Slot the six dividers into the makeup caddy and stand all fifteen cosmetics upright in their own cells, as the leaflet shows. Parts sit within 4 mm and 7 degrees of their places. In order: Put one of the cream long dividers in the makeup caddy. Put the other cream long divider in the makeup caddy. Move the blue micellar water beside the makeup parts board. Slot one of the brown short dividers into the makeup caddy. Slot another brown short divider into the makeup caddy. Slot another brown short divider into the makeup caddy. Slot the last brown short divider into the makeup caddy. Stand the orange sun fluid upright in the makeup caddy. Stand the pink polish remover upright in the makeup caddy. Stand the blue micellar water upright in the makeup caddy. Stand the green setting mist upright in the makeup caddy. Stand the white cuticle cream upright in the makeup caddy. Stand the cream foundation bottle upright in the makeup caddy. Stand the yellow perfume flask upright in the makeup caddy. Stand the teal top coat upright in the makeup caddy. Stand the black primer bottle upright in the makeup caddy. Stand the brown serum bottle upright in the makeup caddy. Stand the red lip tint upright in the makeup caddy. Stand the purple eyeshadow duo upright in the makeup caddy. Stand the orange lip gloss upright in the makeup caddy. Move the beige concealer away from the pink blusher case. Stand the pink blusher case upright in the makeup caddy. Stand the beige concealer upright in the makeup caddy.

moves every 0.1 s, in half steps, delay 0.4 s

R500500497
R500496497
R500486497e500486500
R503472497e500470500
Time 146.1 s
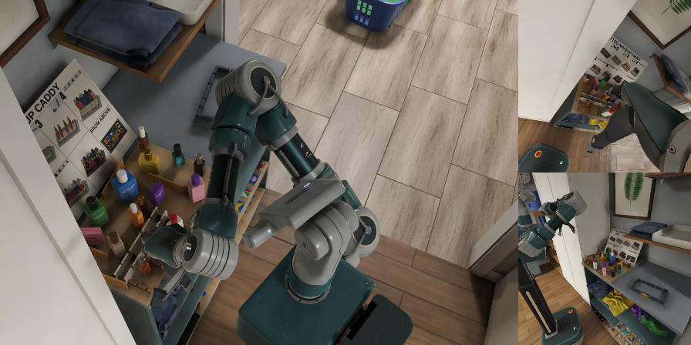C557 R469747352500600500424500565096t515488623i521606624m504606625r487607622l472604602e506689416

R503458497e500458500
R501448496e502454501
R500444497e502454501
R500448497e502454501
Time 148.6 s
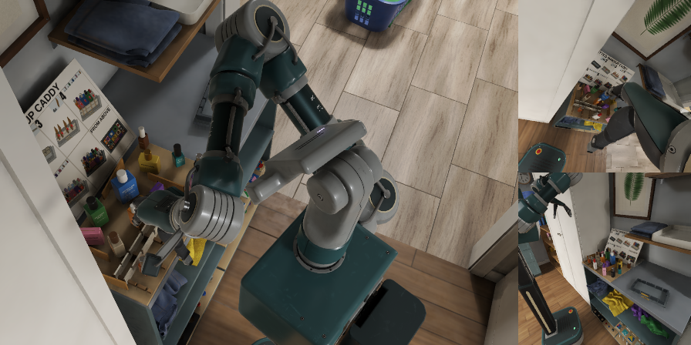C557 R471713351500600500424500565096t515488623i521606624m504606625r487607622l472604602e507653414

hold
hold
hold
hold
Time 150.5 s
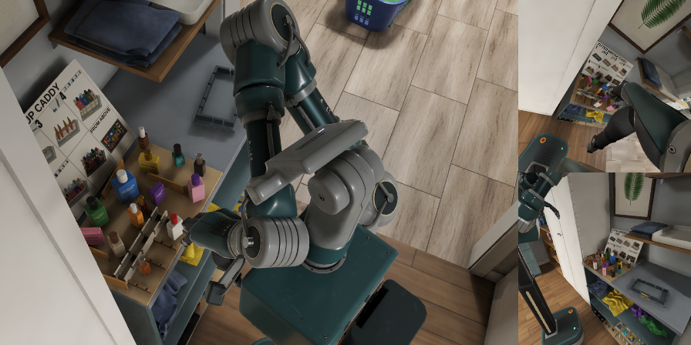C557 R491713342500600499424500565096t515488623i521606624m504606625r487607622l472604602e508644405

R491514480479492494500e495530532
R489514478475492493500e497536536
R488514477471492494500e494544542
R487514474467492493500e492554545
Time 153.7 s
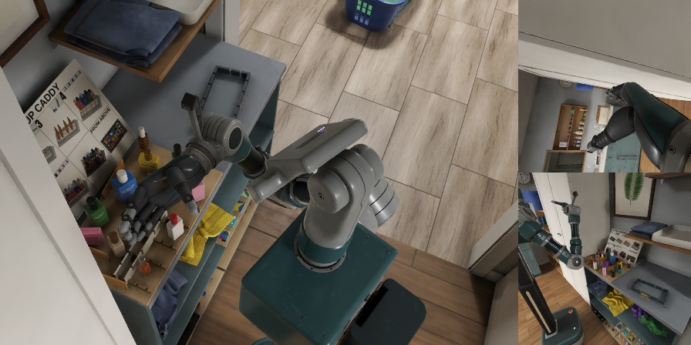C557 R469693352504469405406532485096t515488623i521606624m504606625r487607622l472604602e533771412

R528626621554554500500e604516448
R544628614558548493500e600508450
R559628608560542484500e596500452
R576626600560536477500e592492454
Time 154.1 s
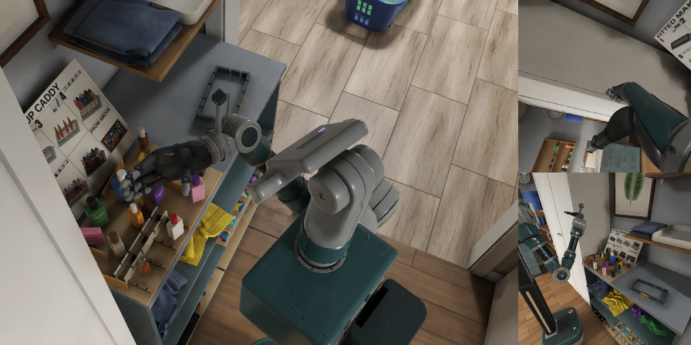C557 R465711377472478407405520524096t515488623i521606624m504606625r487607622l472604602e554781401

R587620592560528471500e588486456
R599612584558522467500e585480459
R607602574556516463500e580474462
R613590567553512461500e575472465
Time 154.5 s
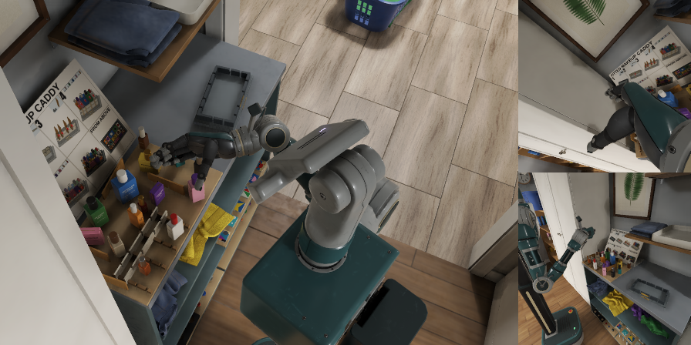C557 R472739403441514421420506560096t515488623i521606624m504606625r487607622l472604602e575783391

R617578559549506460500e568470468
R618566552544502459500e562468471
R614556547541500459500e557466474
R609544540536498459500e553466479
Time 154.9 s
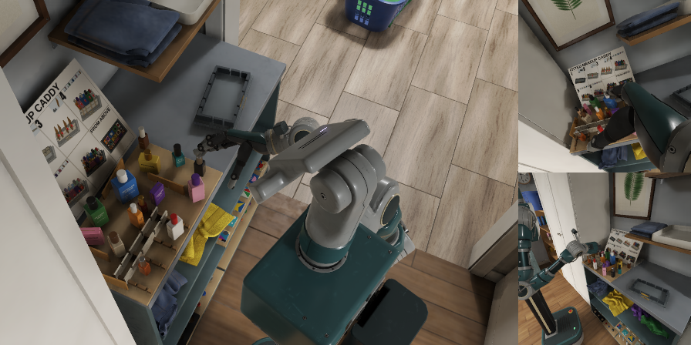C557 R493764423437556446432494573096t515488623i521606624m504606625r487607622l472604602e593780382

R604534534532496461500e546466481
R595524529528494463500e541468484
R586518524524494468500e535470485
R576512521520494470500e532472490
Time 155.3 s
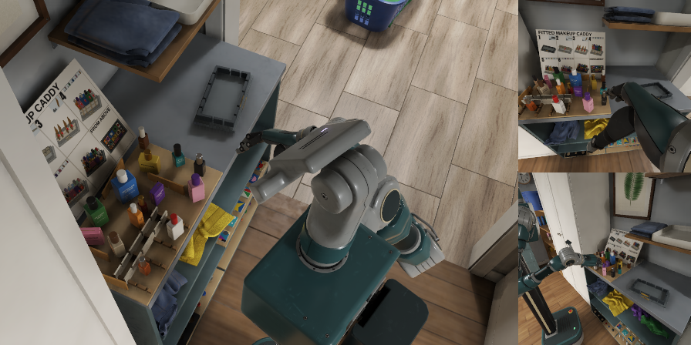C557 R518780435456585471432490572096t515488623i521606624m504606625r487607622l472604602e606773375

R567508516516494474500e526476490
R554504513513496477500
R542502509510496482500
R531500507507496488500
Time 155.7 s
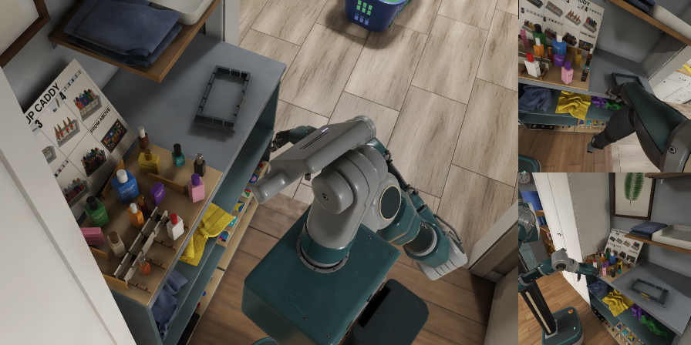C557 R540786443480597488427493568096t515488623i521606624m504606625r487607622l472604602e615766371

R519500505504498493500
R507500501
R500500500501500498500
hold
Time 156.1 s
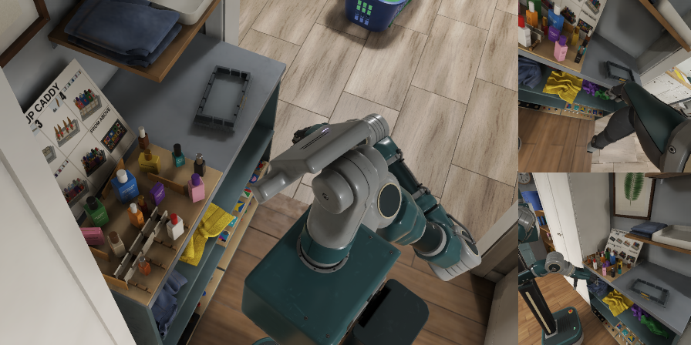C557 R553788446497600498424499565096t515488623i521606624m504606625r487607622l472604602e620762369

R497500497
R497500497
hold
Ri501500500r500489501l500498501
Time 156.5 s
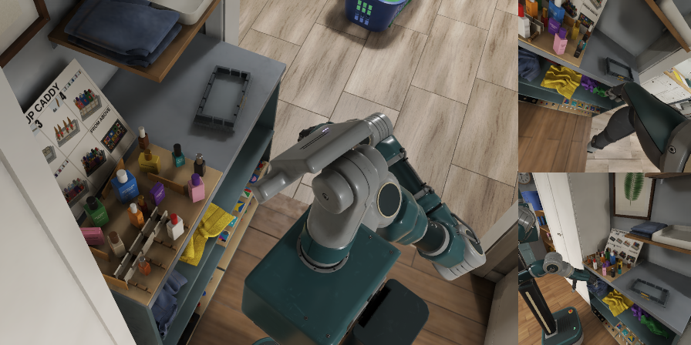C557 R556788447500600500423500564096t515488623i521606624m504606625r487607622l472604602e621761369

Ri502500500m501500500r500458494l502476507
Rm502500500r502436467l506446496
Ri502500500m502500500r503448447l507438468
Rr502475453l504461454
Rl501488464
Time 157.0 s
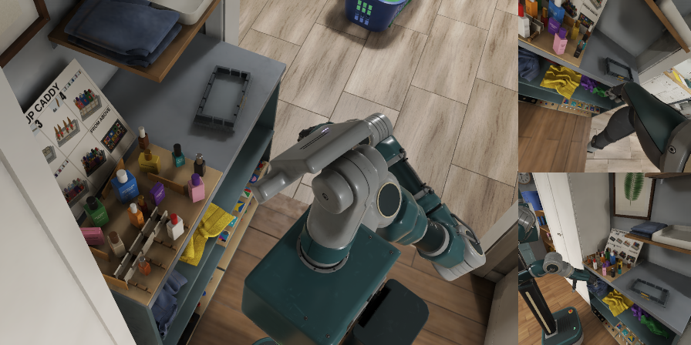C557 R556788447500600500423500564096t515488623i522606624m504606625r487600622l472603603e621761369

Rr500500493l501500483
Rl501500495
Rr500500498l501499497 B501498502
Rl500500498 B502492507
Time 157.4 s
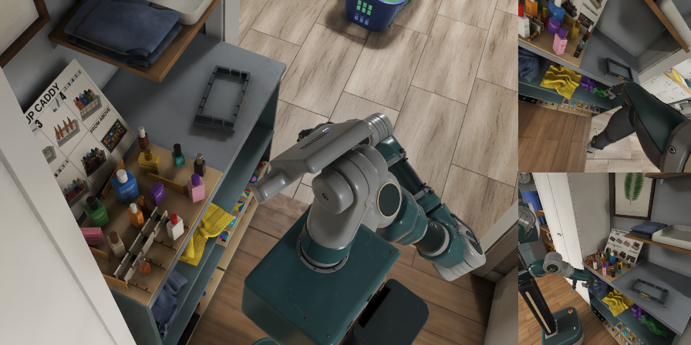C557 R556788447500600500423500564096t515488623i524605624m506606625r490540569l478539566e621761369

B504483515
Rr500501500 B506474522
B508466528
B510460533
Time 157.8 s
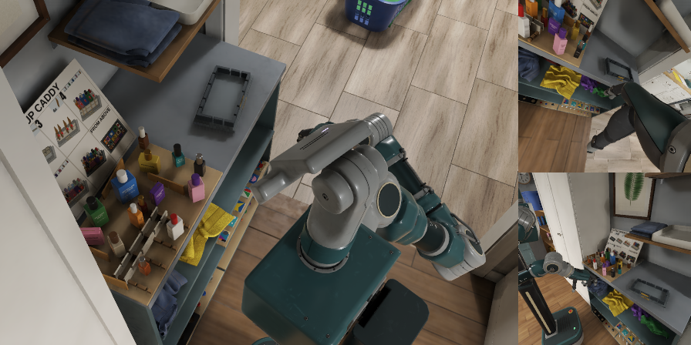C557 R555788448500600500423500563096t515488623i524605624m506606625r490540566l479539560e621761370

B511456538
B512454540
B512452541
B512453541
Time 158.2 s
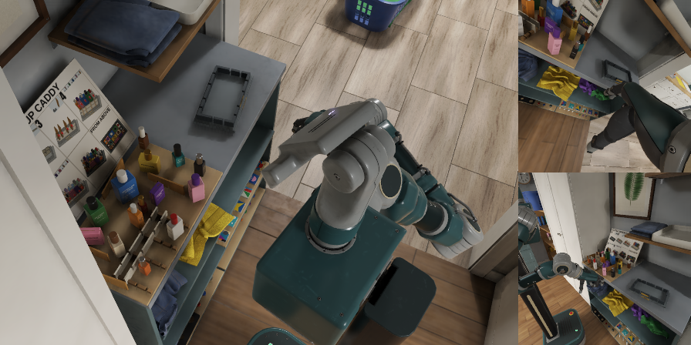C557 R553788459500600500419500559096t515488623i524605624m506606625r490540566l478539560e623761382

B512455539
B511458536
B509463532
B507470526
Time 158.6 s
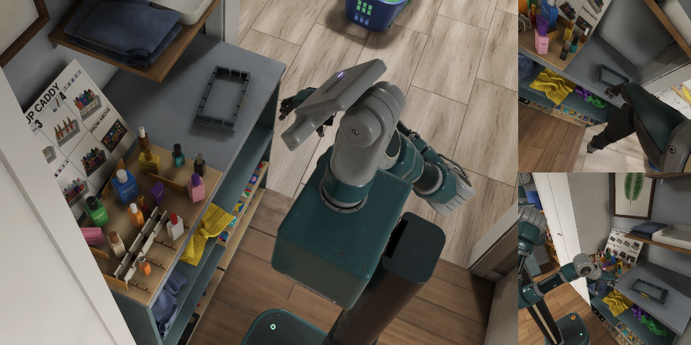C557 R545788477500600500413500549096t515488623i524605624m506606625r490540566l478539560e624761409

B506477519
B504485512
hold
hold
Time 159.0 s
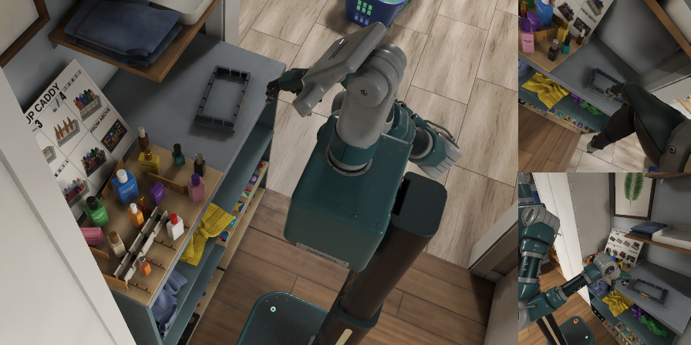C557 R537788493500600500408500540096t515488623i524605624m506606625r490540566l478539560e622761434

hold
hold
hold
hold
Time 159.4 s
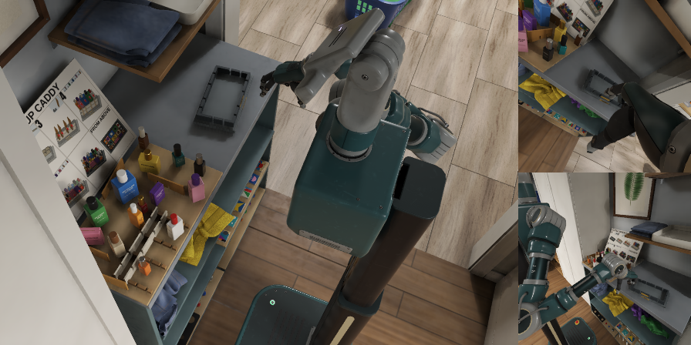C557 R534788497500600500407500537096t515488623i524605624m506606625r490540566l478539560e621761443

hold
hold
hold
E497505
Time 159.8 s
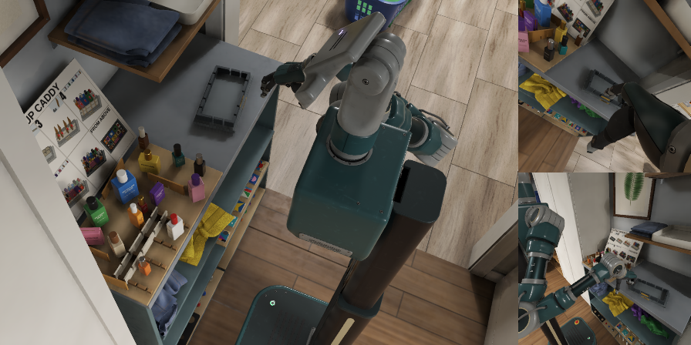C557 R535788497500600500407500537096t515488623i524605624m506606625r490540566l478539560e621761443

E491518
E485530
E486528
hold
R499500498
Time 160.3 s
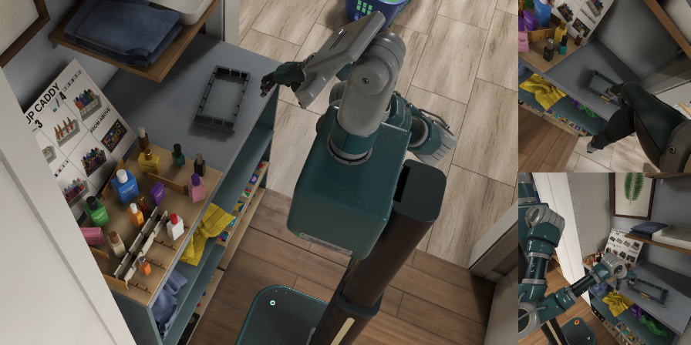C557 R535788497500600500407500537096t515488623i524605624m506606625r490540566l478539560e621761443

hold
hold
hold
hold
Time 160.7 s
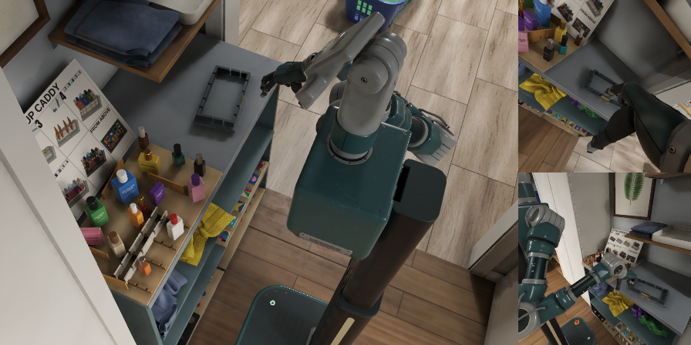C557 R535788497500600500407500537096t515488623i524605624m506606625r490540566l478539560e621761443

R489500488500492500500t500501500i500497501m500499500
R479500478500482500500t500506501i500490501m500493500
R468498466499470498500t500511501i500485501m500488500
R461498457499460498500t500514501i500488500m500488500
R451500446500452497500t500513500i500490499m500488500
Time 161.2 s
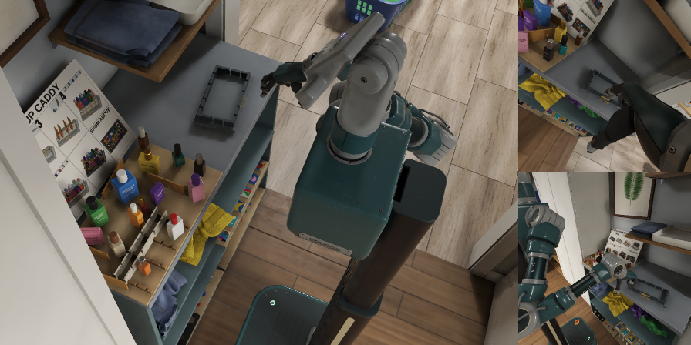C557 R535788497500600500407500537096t515488623i524605624m506606625r490540566l478539560e621761443

R444500439500446497500t500512500i500489500m500488500
R440498435499442498500t500513500i500488500m500488500
R439498433499440498500t500513500i500487500m500488500
R438500431499438498500t500511500i500488500m500488500
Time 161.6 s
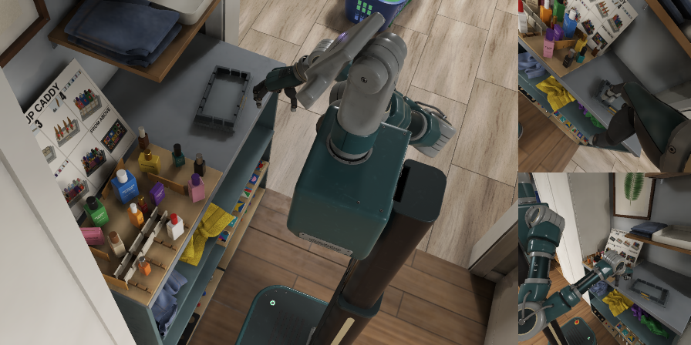C557 R527788488501600500400501509074t515502624i524589625m506592625r490540566l478539560e620758451

R438500431499438498500t500510500i500488500m500488500e437490580
R438500431499440498500t500509500i500489500m500488500e426492578
R439498430500440500500t500509500i500495500m500489500e414494572
R441498432502440499500t500509500i500496500m500495500e404500562
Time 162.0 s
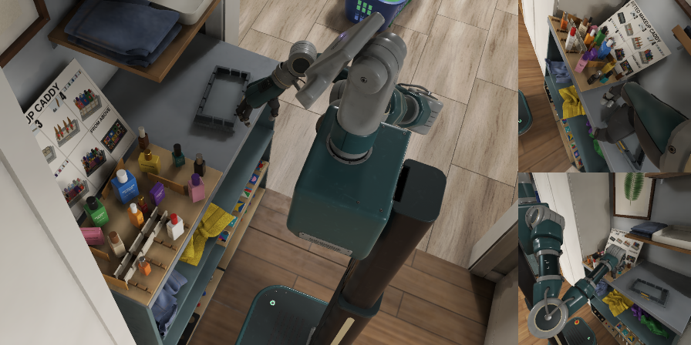C557 R516788476503600500404503472047t515516624i524576625m506579625r490540566l478539560e615756463

R440498430502440499500t500504500i500498500m500496500e392514546
R439498430500440500500t500504500e383526526
R439498430500440500500t500506498i499496499m500495498r500500499e379536506
R441498429500440500500t500502500i500499500m500499500r500500499
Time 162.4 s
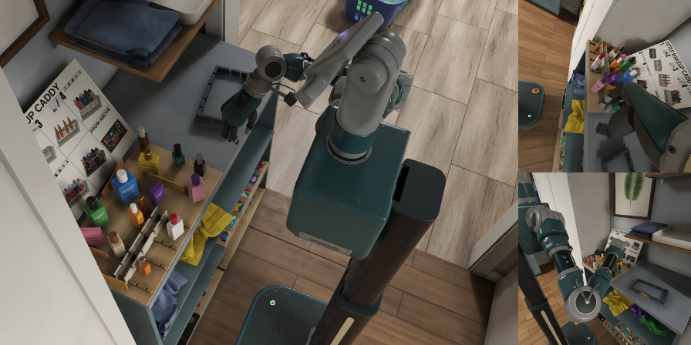C557 R504788463504600503425505434024t515526624i524564625m506565625r490540566l478539560e600754480

R441498429501438502500r500499500
R444498430503440500500r500500501
R444498430503440500500i500501500
R442498431503440500500e381500473
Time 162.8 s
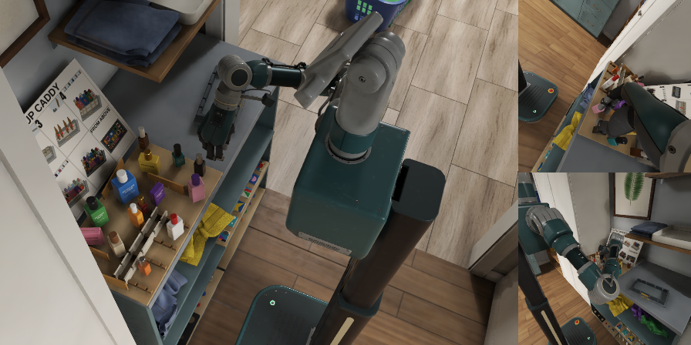C557 R491788449504600505460506408014t515533624i523561625m506561625r490540566l478539560e575759486

R442498431501440502500e382474487
R445498431501440502500e386460489
R446498433502440503500r500500499e387456481
R445498431502440503500e389452469
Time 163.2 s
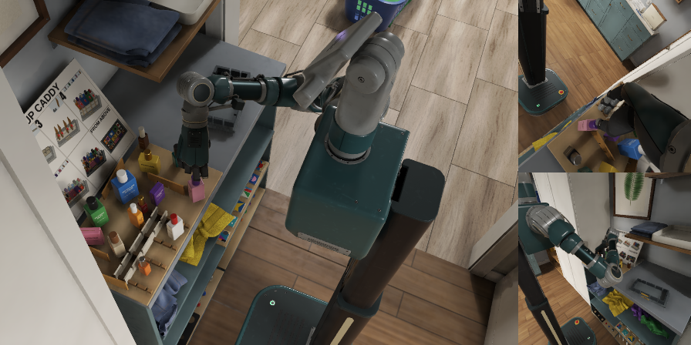C557 R479788435501600508503508400015t515532624i524562625m506562625r490540567l478539559e549764481

R445500431502440503500e392450457
R445506431501440502500e398446448
R445518431501442502500e407452437
R447538434501444504500e417456429
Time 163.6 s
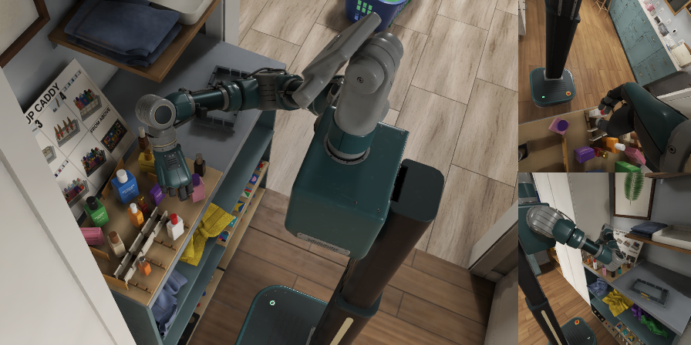C557 R465788419496599509550510414016t515532624i524562625m506562625r490540566l478539559e518755475

R453560438501446504500e429460426
R465574456501460504500e452480434
R478578474500476503500e477506445
R493568487e494518465
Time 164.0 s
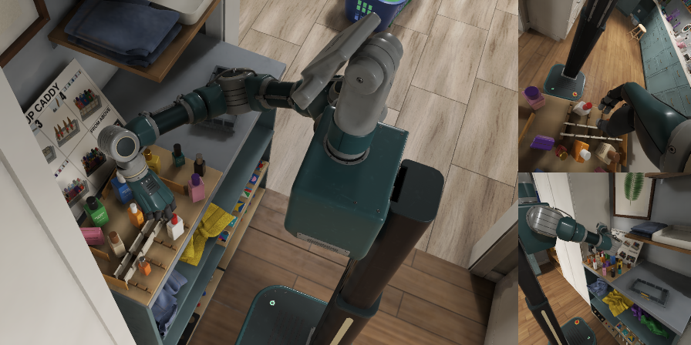C557 R455791407492599508578511438016t515532625i524562625m506562625r490540566l478539559e502746466

R500550493500496503500
R502526496
hold
R502500499500500500500
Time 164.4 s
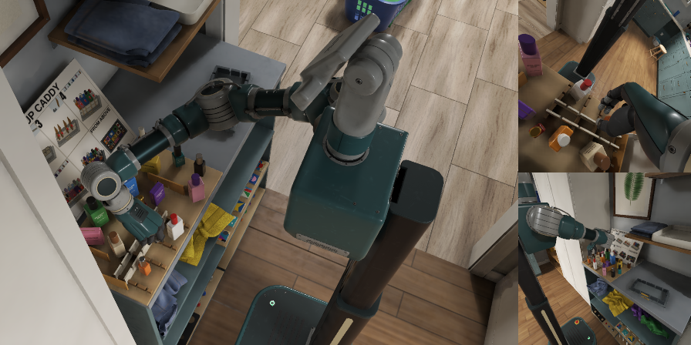C557 R448808399489599505591512460016t515532625i524562625m506562625r490540566l478539559e492743451

hold
R502498499
hold
hold
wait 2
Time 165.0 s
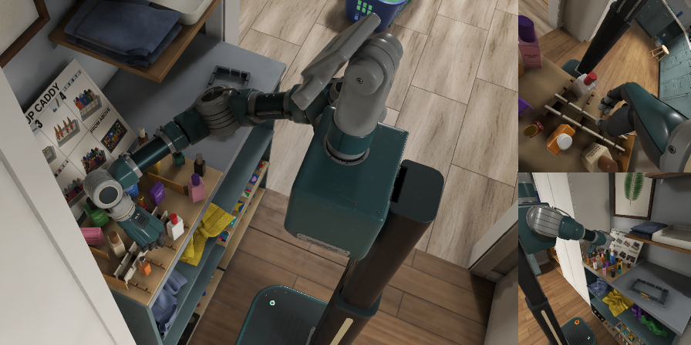C557 R448811399488599505591513461016t515532625i524562625m506562625r490540566l478539559e492745449

hold
R500500500
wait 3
R499508506503500500500
R497520512503502500500
R498534511503502500500
R502540503
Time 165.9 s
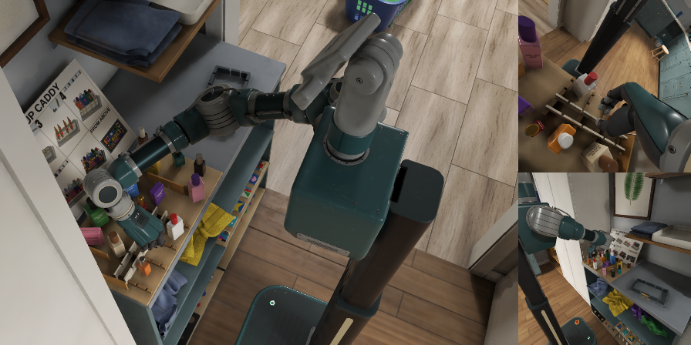C557 R448811399488599505591513461016t515532625i524562625m506562625r490540566l478539559e492745450

R503532498
R500518497
R500506497
hold
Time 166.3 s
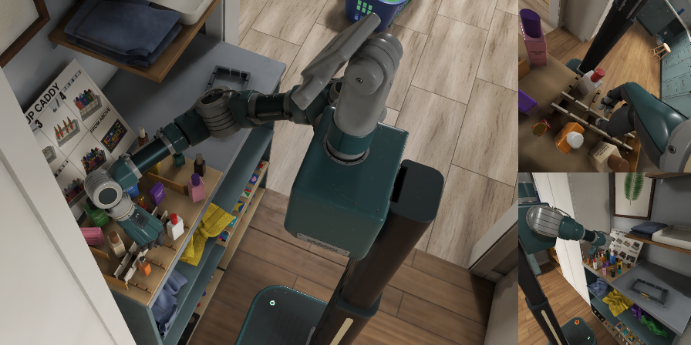C557 R447816402488599507591514460016t515532625i524562625m506562625r490540566l478539559e493746449

hold
Rt500503500i500498500m500497500
Rt500505500i500495500m500495500
Rt500505500m500495500
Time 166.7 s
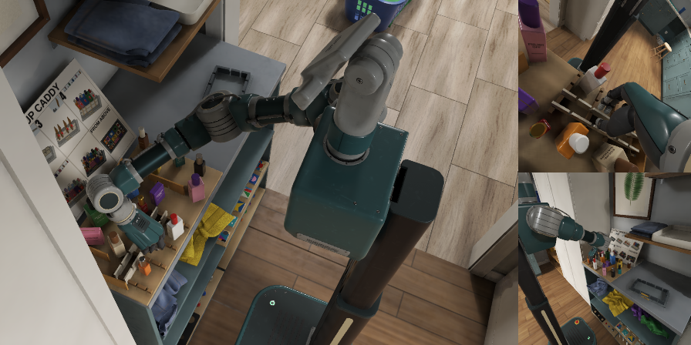C557 R447820401488599507591514460016t515532625i524562625m506562625r490540566l478539559e493747447

Rt500505500i500495500m500495500
Rt500505500i500495500m500495500
Rt500505500i500495500m500495500
Rt500501500i500495500m500499500
Rt500504498i499498499m500498498
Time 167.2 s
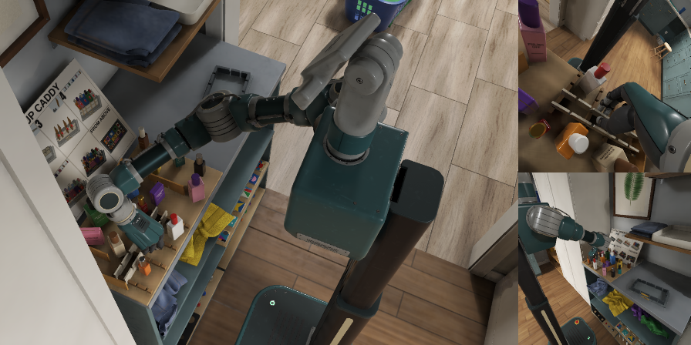C557 R447820401488599507591514460007t515536625i524558625m506557626r490540566l478539559e493747447

R502496499t500507497m500497497r500500497l501501498
R500490497m500497498
R500484497t501508498i500496499m500496499r500500497l501500497
R502480499r500500497l500500498
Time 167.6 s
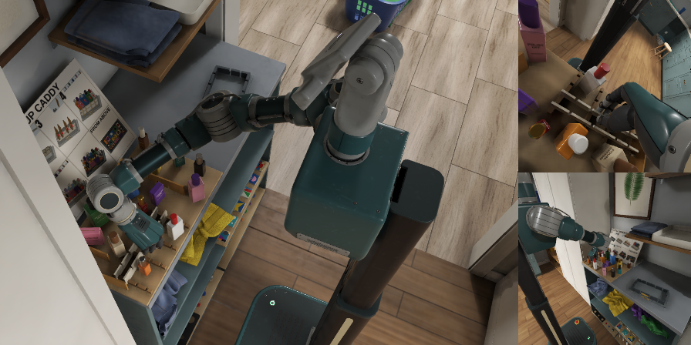C557 R447819401488599507591514460002t515537625i524554626m506555626r490540566l478539559e493747447

R502478499l500500498
hold
R502494499m499495498r500501498l500501498
hold
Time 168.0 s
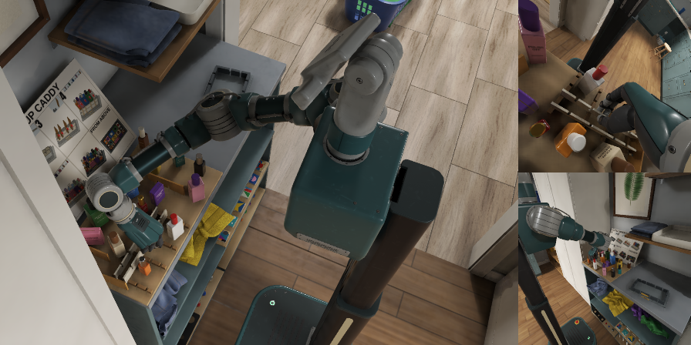C557 R447817401488599507591514460001t515539624i524555626m506555626r490540563l479539557e493747448

hold
R502484499
R504464499
R510440503500506500500
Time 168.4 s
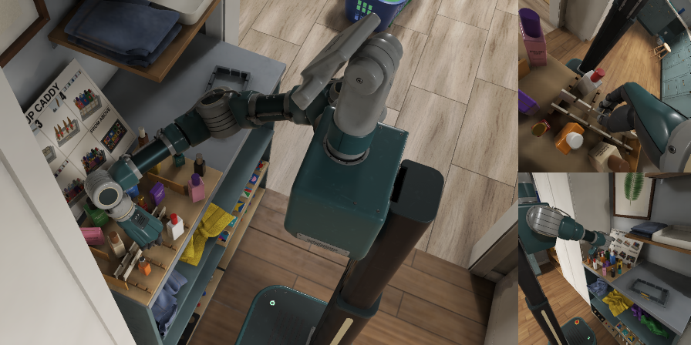C557 R447815401488599507591514460000t515539625i525554626m506554626r490541560l478540555e493746449

R517426510500512500500
R535414524499524498500e521476569
R554412537499536498500
R570428553499548498500
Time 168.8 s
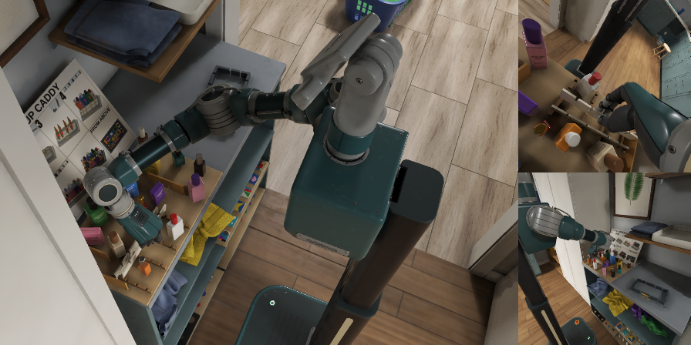C557 R448808402488599507590514459000t515539625i525554626m506554626r490541560l478541554e493744452

R579448561498556497500
R581470565498560497500
R579484564498560497500
R574494565496558498500
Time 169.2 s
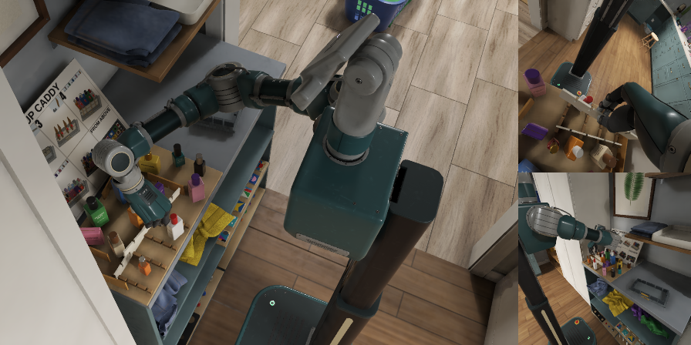C557 R457791409490599509578514439000t515539625i525554626m506554626r490541560l478541554e501741469

R571498567496558498500
R568500569496558498500e628474568
R563500570496558498500
R557500572497558500500
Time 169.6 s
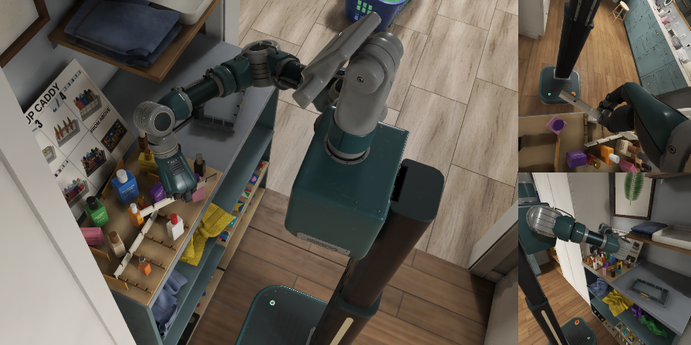C557 R474787424495599510545511412000t515539625i525554626m506554626r490541560l478541554e524741489

R553498573497558500500i498496498m500496498r500501499
R548498576497558500500
R543500580497558500500
R537500582498558501500
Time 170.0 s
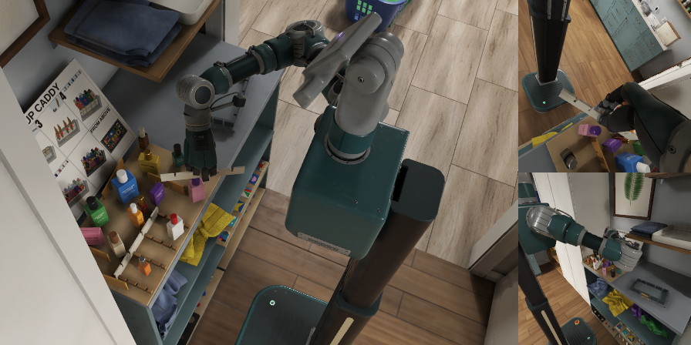C557 R486787437499600509510509401000t515539625i525554626m506554626r490541560l478541554e544737499

R533500583498558501500
R527500584498558501500
R522500588498560501500
R516498590500560503500
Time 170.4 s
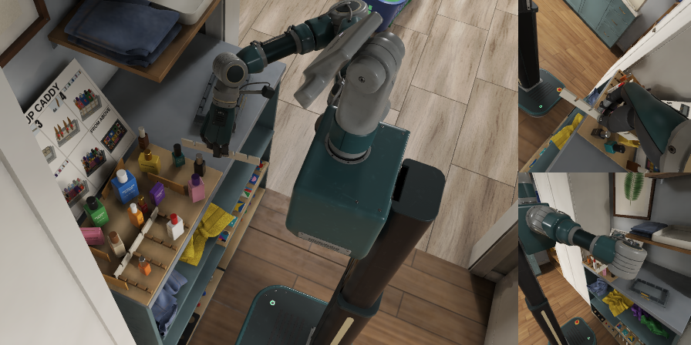C557 R496787454503600506468507405000t515539625i523554625m506554626r490542559l478540554e569725505

R513498592500558503500
R508500593500558503500
R505500595500558503500
R499500597501558502500
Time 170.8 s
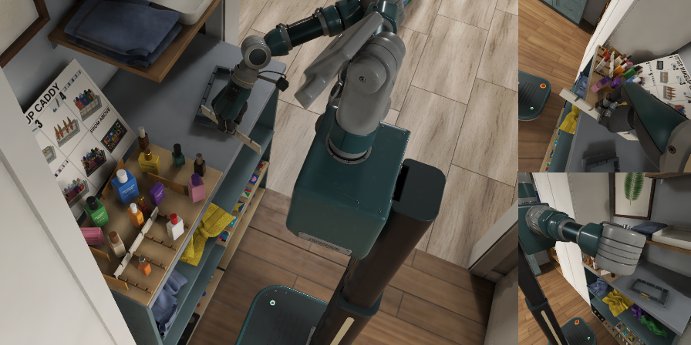C557 R501787472504600503432505427000t515539625i523554625m506554626r490542559l478540554e586709504

R494502598501558502500
R492508597501558502500
R492518597502558503500
R491540593502554503500
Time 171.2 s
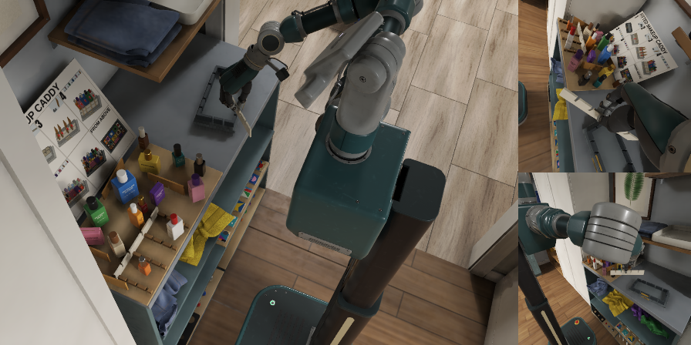C557 R502787493503600501408503462000t515539625i523554625m506554626r490542559l478540554e593699502

R491562583502550503500
R493578559501536502500
R496578532503522500500
R498564511503510500500
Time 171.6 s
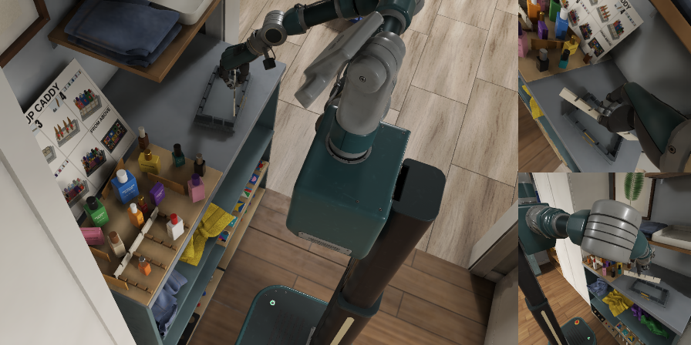C557 R500791516501600501400501507000t515539625i523554625m506554626r490542559l478540554e592700502

R501546502
R500524497
hold
hold
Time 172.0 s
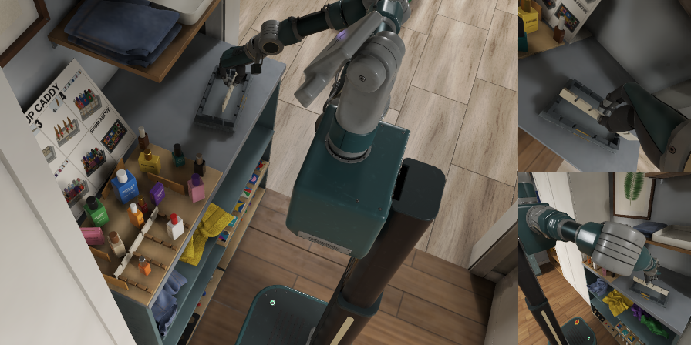C557 R499805526501600501403501525000t515539625i523554625m506554626r490542559l478540554e588708504

hold
hold
hold
R501498492
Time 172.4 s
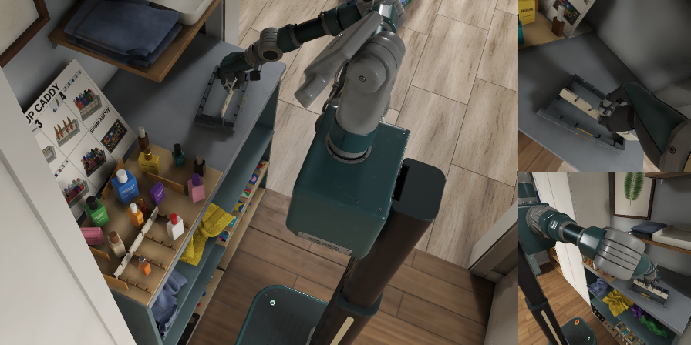C557 R499810526501600501403500526000t515539625i523554625m506554626r490542559l478540554e586713504

hold
R501498494500502500500
hold
hold
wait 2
